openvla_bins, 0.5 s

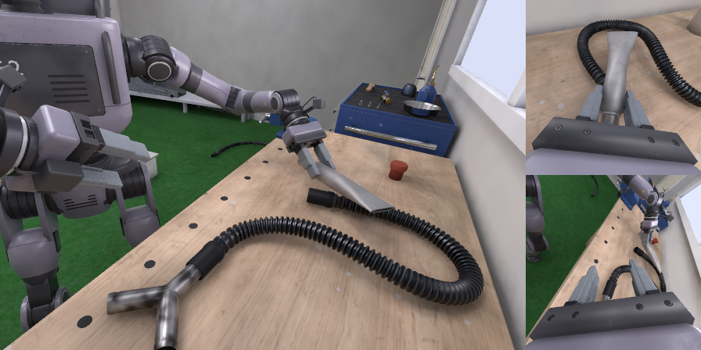R -202 -13 402, 44 13 89, 74 -61 -27, 56. L 143 -12 667, 40 87 -28, -85 25 -46, 39. Camera 389, 8 -87 -49

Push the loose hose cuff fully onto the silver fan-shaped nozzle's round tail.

131 122 129 125 124 107 151 69 124 110 95 181 162 80
